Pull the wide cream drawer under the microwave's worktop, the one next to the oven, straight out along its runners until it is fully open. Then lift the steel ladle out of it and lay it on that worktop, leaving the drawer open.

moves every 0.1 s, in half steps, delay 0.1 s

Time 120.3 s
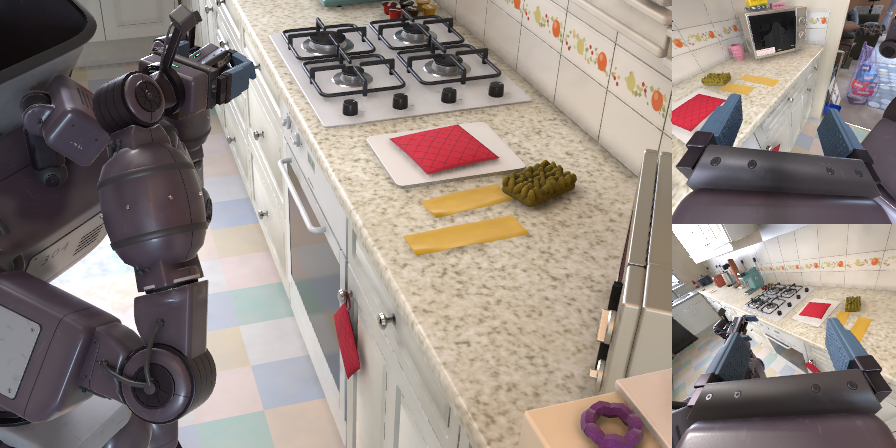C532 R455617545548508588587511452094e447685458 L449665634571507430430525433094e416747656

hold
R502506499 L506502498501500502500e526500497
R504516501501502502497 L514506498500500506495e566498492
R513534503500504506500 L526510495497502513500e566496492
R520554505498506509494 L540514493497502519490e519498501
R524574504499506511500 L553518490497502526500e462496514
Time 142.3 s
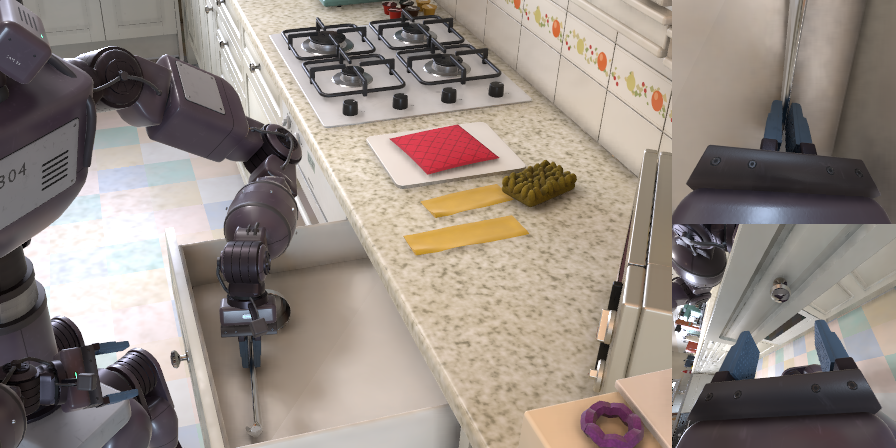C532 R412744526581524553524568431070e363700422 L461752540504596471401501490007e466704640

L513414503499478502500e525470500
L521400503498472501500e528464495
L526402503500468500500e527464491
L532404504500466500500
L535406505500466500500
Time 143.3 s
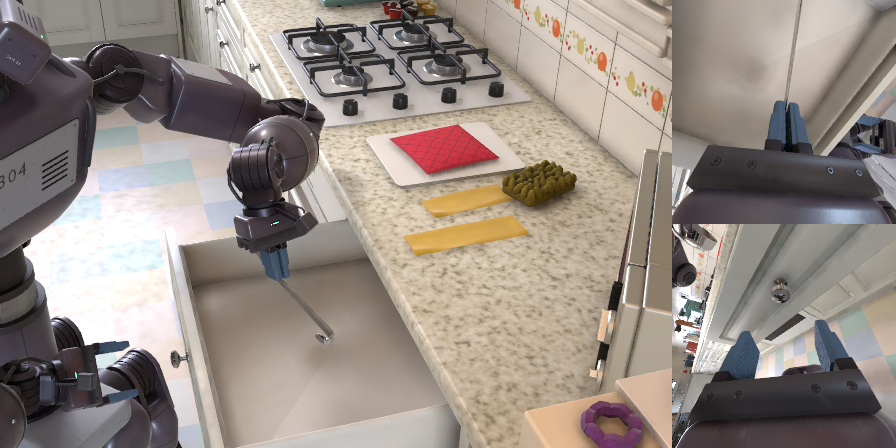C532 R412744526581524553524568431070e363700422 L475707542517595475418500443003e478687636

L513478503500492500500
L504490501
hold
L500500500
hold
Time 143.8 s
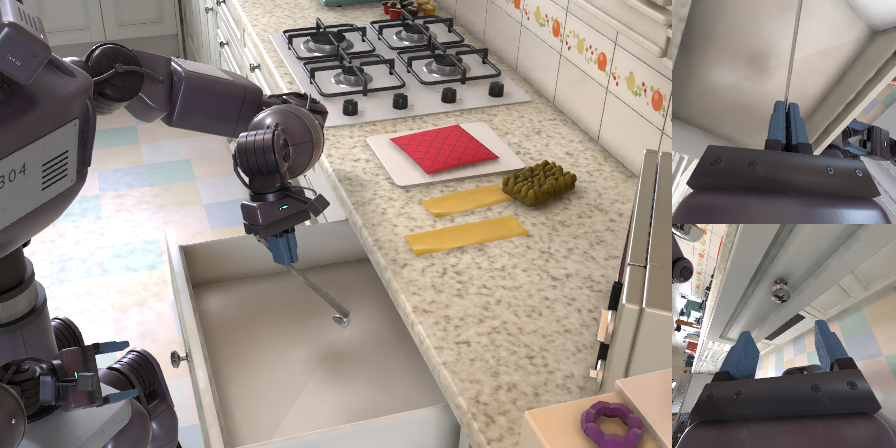C532 R412744526581524553524568431070e363700422 L478701543518595477423499437003e480684635

L502500499502498499500
L510496499502496499500
L520492499500494500500
L538488502500488500500
L555488504501480502500
L574484507501472502500
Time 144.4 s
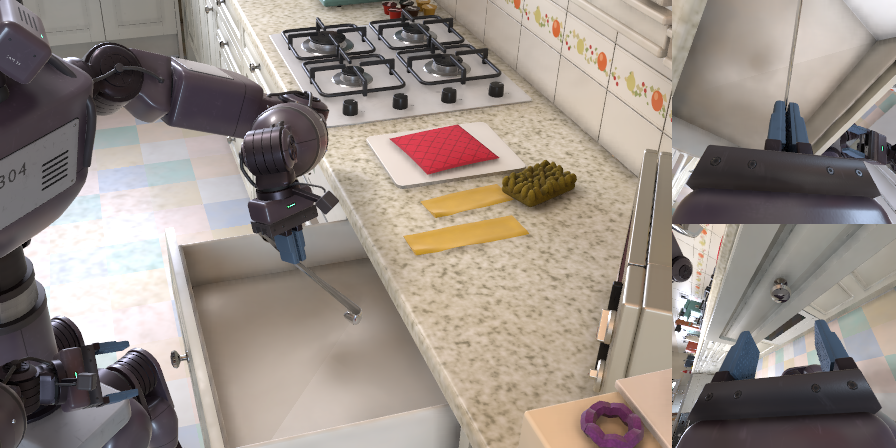C532 R412744526581524553524568431070e363700422 L482700543520595478426500433003e480683635

L590482511502466499500
L599478513501464498500
L601478512500462500500
L600480510500462500500
L600480510500464500500
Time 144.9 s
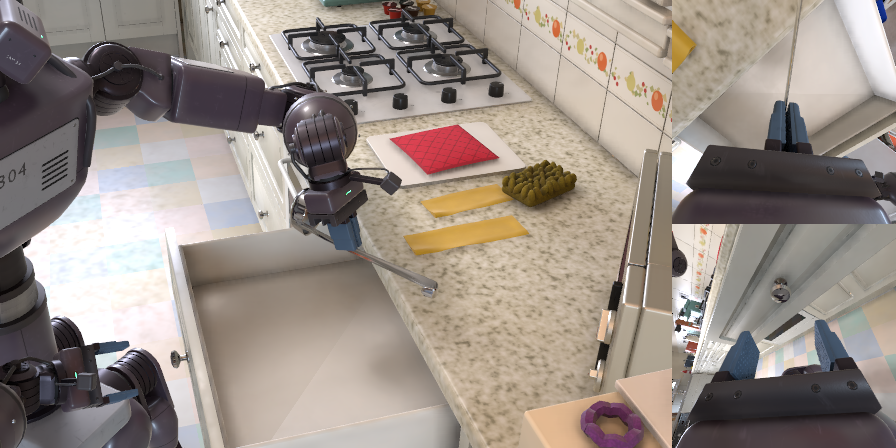C532 R412744526581524553524568431070e362700422 L506695545525596485450500414003e483678634

L598480511502464499500
L599478513502464499500
L598480511499462498500
L600480510499462498500
L598484511500464500500
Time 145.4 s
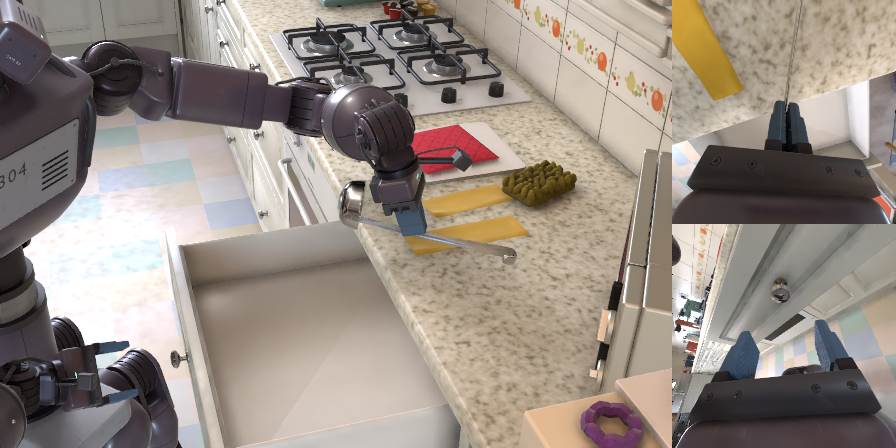C532 R412744526581524553524568431070e363700422 L533690549528596494482500402003e487673627

L598486511502464499500
L596492511502464499500
L594498510502464499500
L583518509499468498500
L566538507499476498500
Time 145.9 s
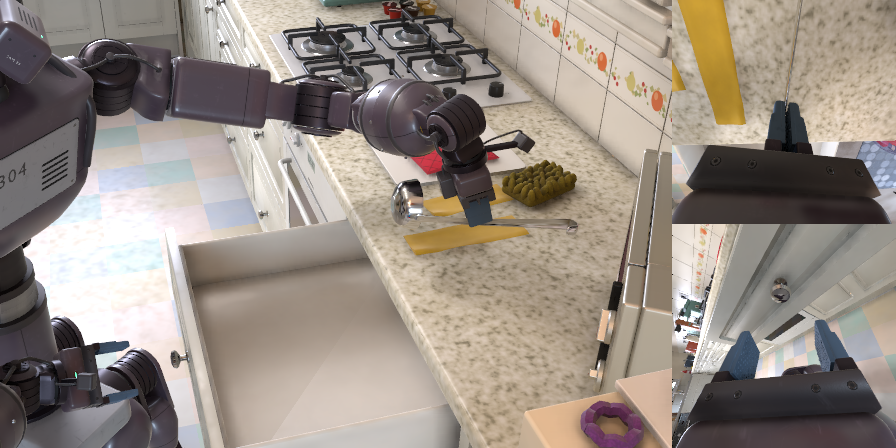C532 R412744526582524553524568431070e362700422 L559687552528596505516500401003e491666613

L540552504502486499500
L519556501502494499500
L506552498500498500500
L502544499
L499534498500500500500
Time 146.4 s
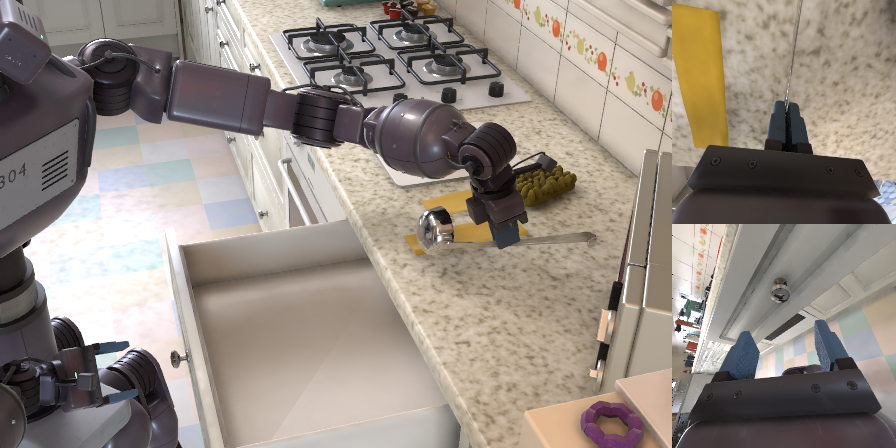C532 R412744526581524553524568431070e363700422 L569700553528596508528500404003e491669605

L498530501
L500522500
L500520500
hold
hold
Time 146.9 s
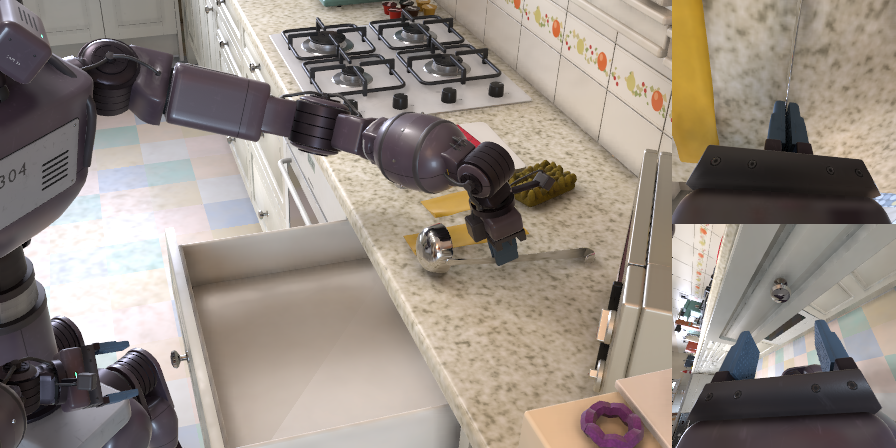C532 R412744526581524553524568431070e363700422 L569706553528596508528500404003e490671605

hold
L498508501500500500540
L498508501500500500540
L499508502499500502540
L501506502498500501540
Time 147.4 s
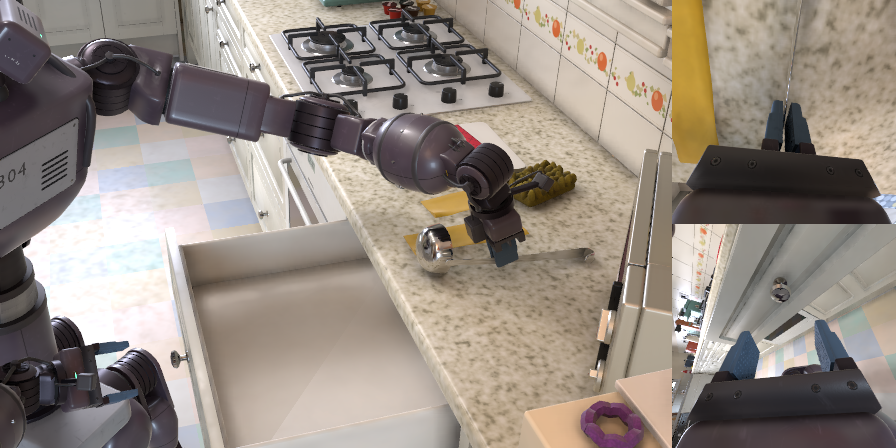C532 R412744526581524553524568431070e362700422 L569707553528596508528500404015e490671605

L500496500500500500533
hold
L499500498500500500500
hold
L500500500
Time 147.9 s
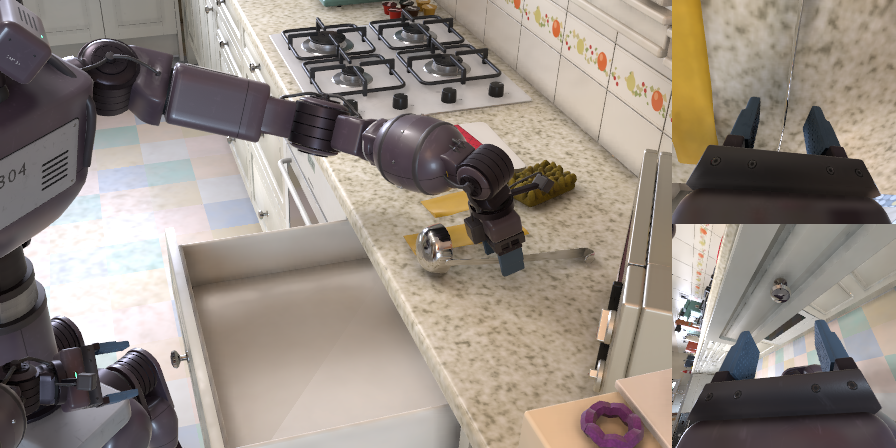C532 R412744526581524553524568431070e362700422 L569707553528596508528500404055e490671605

L500492500e499502496
L500482500e499498498
L500468500e502490499
L498452501
L496440499
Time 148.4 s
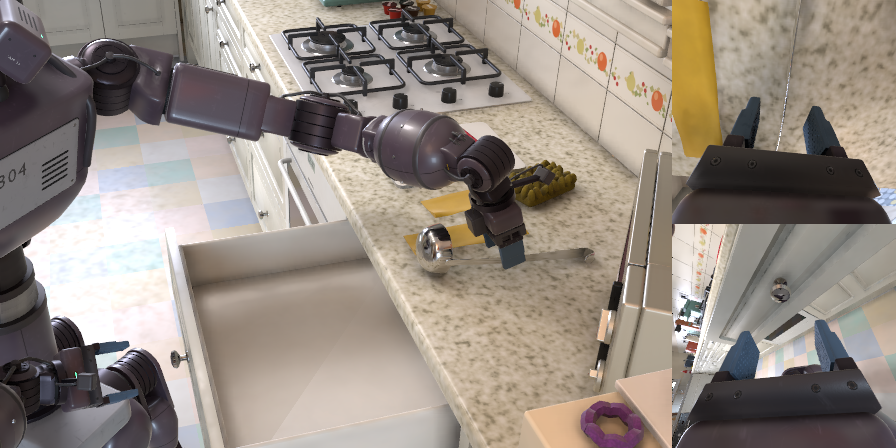C532 R412744526581524553524568431070e362700422 L569702553528596508528500404055e490671605

L491430496
L481418493
L471414491
L462414490
L458422489
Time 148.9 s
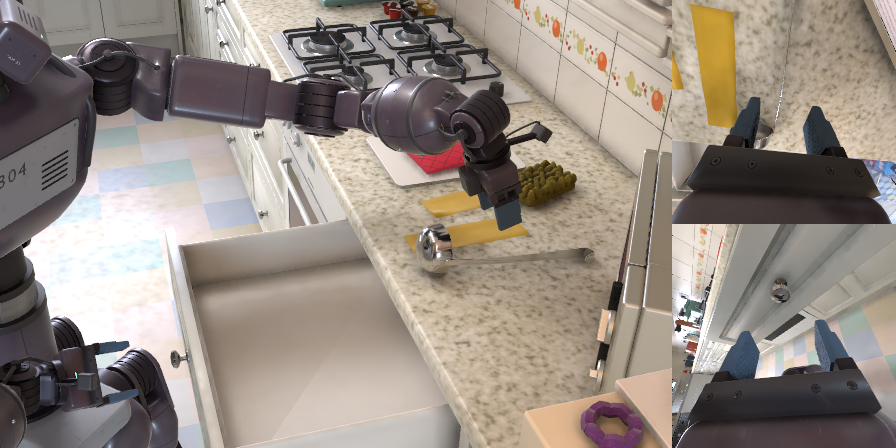C532 R412744526581524553524568431070e362700422 L564682552528596508528500404055e492663607

L460436488e504464515
L466450490e505460517
L478466494e503468512
L486480495e502478506
L493492498
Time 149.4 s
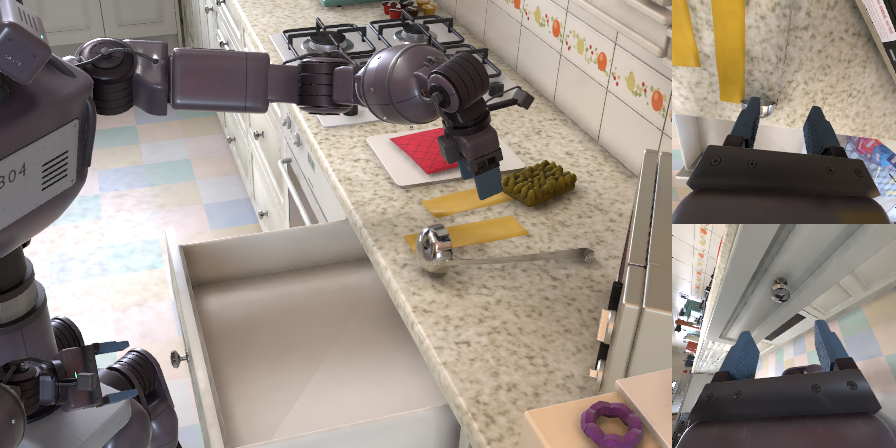C532 R412744526581524553524568431070e363700422 L555668549528596508528500404055e493654610

hold
hold
hold
hold
hold
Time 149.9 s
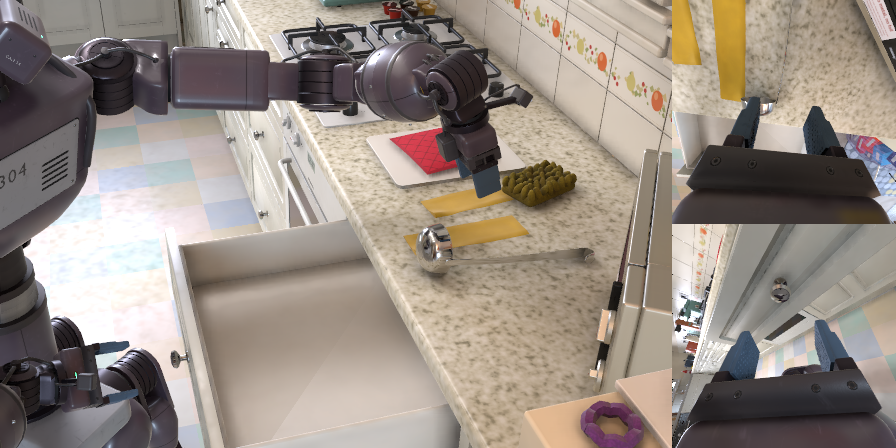C532 R412744526581524553524568431070e362700422 L555667549528596508528500404055e493653611

hold
hold
hold
hold
hold
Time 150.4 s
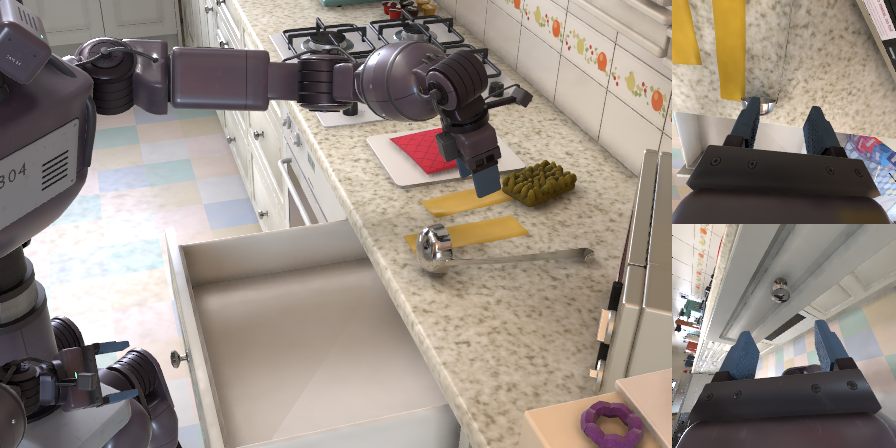C532 R412744526581524553524568431070e362700422 L555667549528596508528500404055e493653611

done
